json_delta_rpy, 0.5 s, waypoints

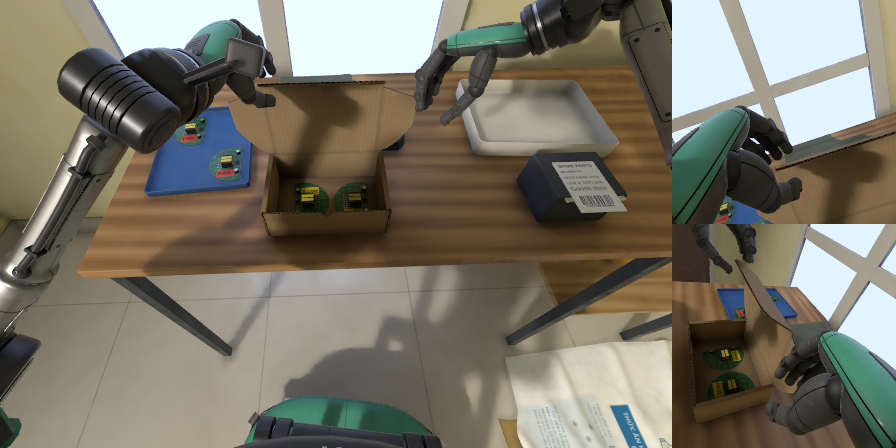R 562 -96 976, -23 31 -92, 55 82 14, 26, tips 15 26 125, 21 67 125, 4 67 125, -13 68 121, -27 70 109. L 534 148 1022, 54 -30 -79, -84 -19 -50, 29, tips 15 -25 124, 21 -69 125, 4 -69 125, -12 -68 122, -28 -70 109. Base. Head 6 47. Camera 140 8 1264, 56 7 -82, 10 -99 -1

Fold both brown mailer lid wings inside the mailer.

{"right": {"position": {"x": 41.1, "y": 0.9, "z": 3.7}, "rotation": {"roll": 5.2, "pitch": 16.2, "yaw": -26.0}, "thumb": {"thumb_x": -0.1, "thumb_y": -0.8, "thumb_z": 0.0}, "index": {"index_x": 0.0, "index_y": -0.1, "index_z": 0.0}, "middle": {"middle_x": 0.0, "middle_y": -0.1, "middle_z": 0.0}, "ring": {"ring_x": 0.0, "ring_y": -0.1, "ring_z": 0.0}, "little": {"little_x": 0.0, "little_y": -0.2, "little_z": 0.0}}, "left": {"position": {"x": 25.4, "y": 77.9, "z": -31.2}, "rotation": {"roll": -16.2, "pitch": 8.9, "yaw": -8.4}, "grip": 0.28, "thumb": {"thumb_x": 0.4, "thumb_y": -0.7, "thumb_z": -0.3}, "index": {"index_x": 0.0, "index_y": 0.8, "index_z": -0.3}, "middle": {"middle_x": 0.0, "middle_y": 1.5, "middle_z": 0.0}, "ring": {"ring_x": 0.0, "ring_y": -0.3, "ring_z": 0.1}, "little": {"little_x": 0.1, "little_y": 0.3, "little_z": 0.0}}, "base": {"forward": 0.1, "left": 0.0, "turn_left": 0.0}}
